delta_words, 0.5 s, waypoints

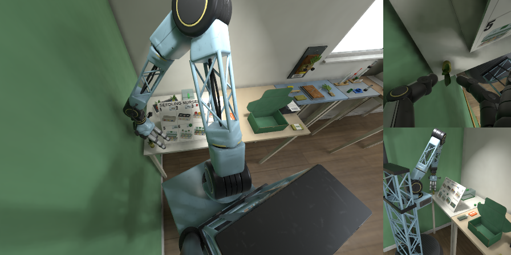R -275 731 418, -1 100 -5, 94 0 -34, 39, tips 0 -32 176, 30 124 157, 0 30 178, -30 124 157. Base. Camera 843, 0 82 57, 100 0 0

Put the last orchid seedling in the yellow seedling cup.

R down 59 close 1t500500500i500500500r500500500 B500500500
